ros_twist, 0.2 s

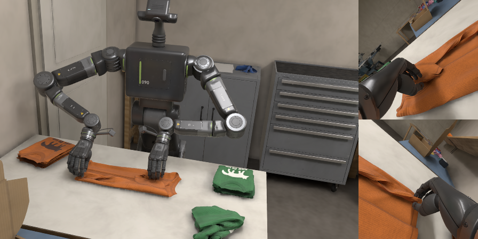R 424 -225 787, 20 -1 -98, 98 -7 20, 15, tips 15 32 124, 21 61 126, 5 64 125, -13 63 122, -30 68 111. L 379 69 794, 20 -2 -98, -98 7 -20, 15, tips 15 -34 124, 21 -63 126, 4 -64 125, -13 -66 122, -29 -67 111. Base. Camera 1698 307 1590, -92 -10 -37, -13 99 7

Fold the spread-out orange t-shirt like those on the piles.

right_twist: {linear: {x: -0.020, y: 0.002, z: 0.004}, angular: {x: 0.00, y: 0.00, z: 0.00}}
right_gripper: {position: 0.044}
right_thumb: {thumb_x: 0.002, thumb_y: -0.012, thumb_z: -0.002}
right_index: {index_x: -0.002, index_y: 0.017, index_z: -0.005}
right_middle: {middle_x: -0.002, middle_y: 0.013, middle_z: -0.003}
right_ring: {ring_x: 0.003, ring_y: 0.013, ring_z: -0.003}
right_little: {little_x: 0.004, little_y: 0.008, little_z: -0.003}
left_twist: {linear: {x: -0.013, y: 0.001, z: 0.010}, angular: {x: 0.00, y: 0.00, z: 0.00}}
left_gripper: {position: 0.044}
left_thumb: {thumb_x: 0.000, thumb_y: 0.014, thumb_z: -0.002}
left_index: {index_x: 0.000, index_y: -0.015, index_z: -0.003}
left_middle: {middle_x: 0.001, middle_y: -0.016, middle_z: -0.001}
left_ring: {ring_x: 0.005, ring_y: -0.001, ring_z: 0.000}
left_little: {little_x: 0.003, little_y: -0.006, little_z: -0.004}
cmd_vel: {linear: {x: 0.000, y: 0.000}, angular: {z: 0.00}}
